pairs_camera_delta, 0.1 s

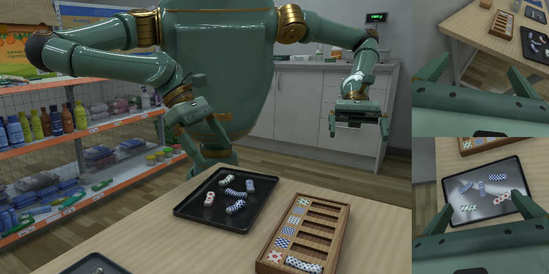R 16 29 653, 55 83 -6, -51 28 -81, 110. L 392 -8 768, -30 66 -69, -94 -8 33, 110. Camera 330, -3 -95 -31

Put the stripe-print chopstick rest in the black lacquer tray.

done
